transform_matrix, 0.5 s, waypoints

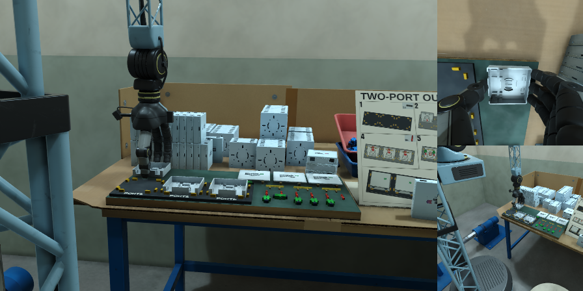R 601 252 51, 6 3 -100, 93 35 6, 82, tips 0 -56 176, 30 49 178, 0 49 178, -30 49 179. Base. Camera -257 -421 339, 86 46 -21, 47 -88 1
matrix: -0.356 0.933 0.056 0.601 0.935 0.355 0.027 0.252 0.006 0.062 -0.998 0.051; gripper: 0.082; thumb: 0.000 -0.056 0.176; index: 0.030 0.049 0.178; middle: 0.000 0.049 0.178; ring: -0.030 0.049 0.179
base: 0.000 0.000 0.000

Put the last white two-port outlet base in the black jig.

matrix: -0.356 0.933 0.056 0.554 0.935 0.355 0.028 0.229 0.006 0.062 -0.998 0.070; gripper: 0.067; thumb: 0.000 -0.046 0.176; index: 0.030 0.045 0.178; middle: 0.000 0.044 0.178; ring: -0.030 0.044 0.178
